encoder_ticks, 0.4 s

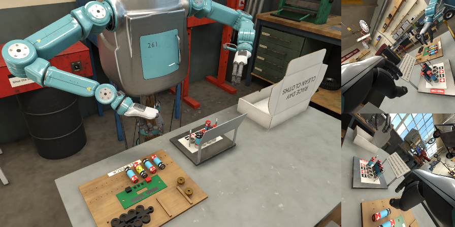R joints 41 76 -73 125 32 -18 34, 392 -222 992, 22 21 -95, 72 63 31, 11, tips 15 28 124, 15 66 125, 6 43 72. L joints 36 68 -47 127 70 -33 -1, 415 165 1084, 24 -31 -92, -56 73 -39, 30, tips 15 -24 124, 24 -69 125, 6 -69 125. Torso joints 425. Base. Camera 994 -622 1557, -66 51 -55, 61 79 0
2519,2916,1219,3469,2409,1846,2438,11,15,28,124,15,66,125,6,43,72,2457,2817,1515,3498,2839,1678,2032,30,15,-24,124,24,-69,125,6,-69,125,425,0,0,2048

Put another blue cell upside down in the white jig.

2519,3023,1098,3391,2412,2095,2061,11,15,28,124,15,65,125,6,43,74,2458,2817,1515,3498,2838,1677,2033,30,15,-24,124,24,-69,125,6,-69,125,425,0,0,2048
